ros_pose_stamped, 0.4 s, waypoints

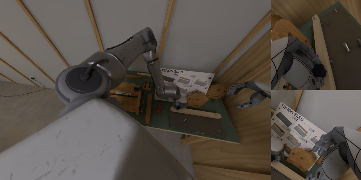R 614 -83 1200, -3 11 -99, 71 70 6, 55, tips 13 15 134, 25 87 135, 6 87 136, -12 87 131. L 571 81 911, 0 1 -100, -80 60 0, 26, tips 15 -30 133, 27 -73 135, 6 -70 134, -12 -47 60. Base. Head 50 54. Camera 104 56 1580, 38 45 -81, 76 -65 0
right_pose: {position: {x: 0.6136, y: -0.0830, z: 1.2002}, orientation: {x: -0.386, y: -0.921, z: -0.044, w: 0.034}}
right_gripper: {position: 0.0554}
right_thumb: {thumb_x: 0.0128, thumb_y: 0.0152, thumb_z: 0.1338}
right_index: {index_x: 0.0253, index_y: 0.0867, index_z: 0.1354}
right_middle: {middle_x: 0.0062, middle_y: 0.0869, middle_z: 0.1356}
right_ring: {ring_x: -0.0117, ring_y: 0.0871, ring_z: 0.1313}
left_pose: {position: {x: 0.5707, y: 0.0809, z: 0.9110}, orientation: {x: -0.450, y: 0.893, z: 0.002, w: 0.001}}
left_gripper: {position: 0.0257}
left_thumb: {thumb_x: 0.0152, thumb_y: -0.0297, thumb_z: 0.1333}
left_index: {index_x: 0.0266, index_y: -0.0728, index_z: 0.1349}
left_middle: {middle_x: 0.0056, middle_y: -0.0705, middle_z: 0.1337}
left_ring: {ring_x: -0.0116, ring_y: -0.0471, ring_z: 0.0601}
base: {forward: 0.0000, left: 0.0000, turn_left: 0.000}
head: {pan: 0.867, tilt: 0.936}

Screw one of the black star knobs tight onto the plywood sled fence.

right_pose: {position: {x: 0.6136, y: -0.0835, z: 1.2001}, orientation: {x: -0.386, y: -0.921, z: -0.043, w: 0.033}}
right_gripper: {position: 0.0557}
right_thumb: {thumb_x: 0.0124, thumb_y: 0.0150, thumb_z: 0.1338}
right_index: {index_x: 0.0252, index_y: 0.0869, index_z: 0.1354}
right_ring: {ring_x: -0.0117, ring_y: 0.0873, ring_z: 0.1313}
left_pose: {position: {x: 0.5718, y: 0.0822, z: 0.9108}, orientation: {x: -0.025, y: 1.000, z: 0.001, w: -0.001}}
left_gripper: {position: 0.0107}
left_thumb: {thumb_x: 0.0181, thumb_y: -0.0649, thumb_z: 0.1184}
left_index: {index_x: 0.0234, index_y: -0.0536, index_z: 0.1286}
left_middle: {middle_x: 0.0055, middle_y: -0.0564, middle_z: 0.1279}
left_ring: {ring_x: -0.0111, ring_y: -0.0465, ring_z: 0.0603}
base: {forward: -0.0001, left: -0.0004, turn_left: 0.000}
